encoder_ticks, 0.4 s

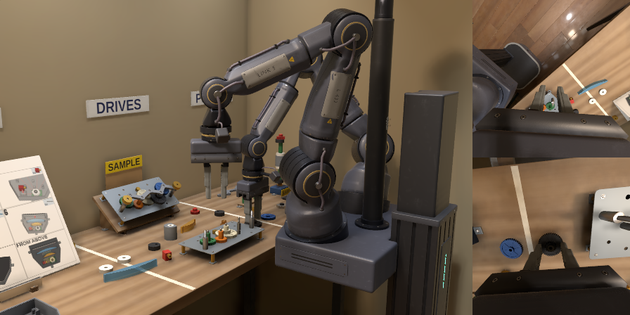R joints -34 48 1 113 -31 36 62, 352 11 29, -1 0 -100, 0 100 0, 38. L joints 52 -24 4 124 -12 66 -91, 181 401 221, 0 0 -100, 74 68 0, 23. Torso joints 515. Camera -516 1254 524, 59 -78 -20, -80 -60 0
1666,2590,2063,3330,1698,2454,2755,38,2637,1770,2098,3460,1908,2795,1009,23,515

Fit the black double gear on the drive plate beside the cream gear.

1665,2604,2055,3331,1693,2438,2760,38,2637,1770,2098,3460,1908,2795,1009,23,515
